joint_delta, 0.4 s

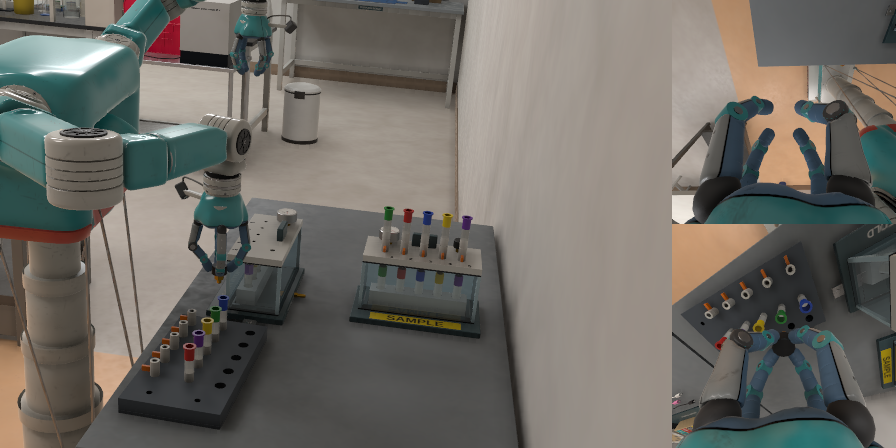R joints 73 74 -67 126 -87 87 -124, 370 -271 984, 0 0 -100, 98 20 0, 19, tips 0 -16 123, 16 0 123, 0 16 123, -17 0 123. L joints 78 106 -50 114 -63 106 -17, 321 439 1170, -1 0 -100, 62 -78 0, 36, tips 0 25 123, 25 0 123, 0 -25 123, -25 0 123. Torso joints 458. Base. Camera 564 -1541 1555, -1 93 -36, 100 4 8

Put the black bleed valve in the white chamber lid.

R577314479384495534420485t500516491i477500486m500477486r522500487 L500500500500500500500499t500500500i500500500m500500500r500500500 B500500500
